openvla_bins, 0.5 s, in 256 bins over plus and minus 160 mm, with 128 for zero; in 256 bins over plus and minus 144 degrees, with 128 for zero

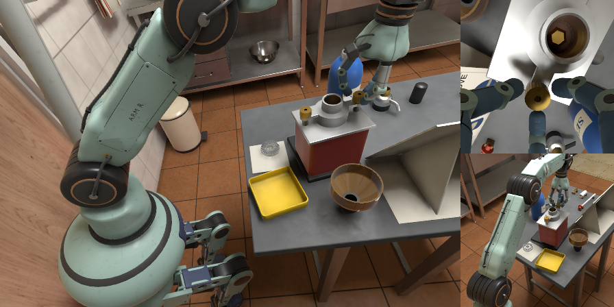R 291 -136 550, 2 69 72, -5 -72 69, 32, tips 0 -24 147, 21 13 147, -21 12 147. Base. Camera 583, -20 -65 -73

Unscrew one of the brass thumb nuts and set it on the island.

128 128 128 129 165 167 58 128 128 128 128 128 128 128 128 128 128 128 128
